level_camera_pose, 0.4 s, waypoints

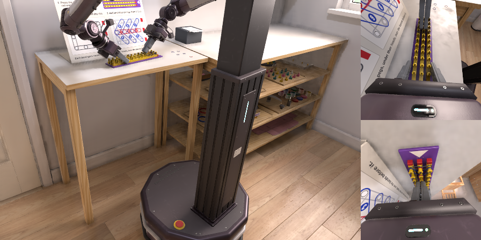R -142 378 1276, -46 75 -48, 72 0 -70, 2. L -234 396 1182, 52 68 52, 71 0 -71, 50. Base. Camera 1216, 3 51 86, 100 -7 0
R464594569454575452572500430002 L441599545552568552571500429050 B500500500

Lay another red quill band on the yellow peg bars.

R464595569453574453571500430009 L442602545550570551571500429050
